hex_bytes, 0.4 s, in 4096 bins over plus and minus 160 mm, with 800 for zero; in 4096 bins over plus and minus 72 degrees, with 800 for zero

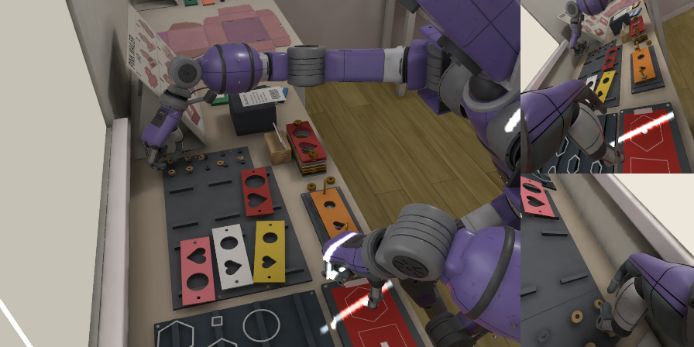R -261 685 887, 0 100 0, -67 0 -74, 9, tips 17 30 107, 18 64 108, 6 43 74, -10 40 66. L 104 620 471, 0 100 0, 62 0 -78, 46, tips 15 -5 125, 14 -88 126, 6 -44 74, -10 -40 66. Base. Camera 717, -4 63 77, 100 7 0

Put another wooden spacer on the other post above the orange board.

7F98098FE800800800E9E80080080080080080080080080080080080080080080080080080084E800800800800800800800800800800800800800800800
